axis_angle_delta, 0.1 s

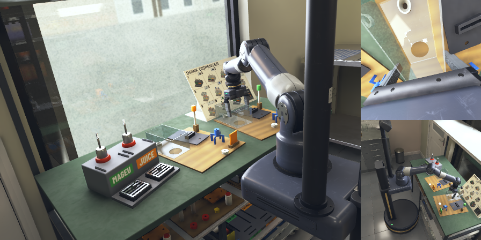R 599 -339 76, -14 1 -99, -13 -99 0, 110. Base. Camera -348 718 620, 75 -55 -37, -62 -77 -13

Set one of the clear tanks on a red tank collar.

position: 0.0 0.0 0.0; gripper: 7.0
base: 0.0 0.0 0.0
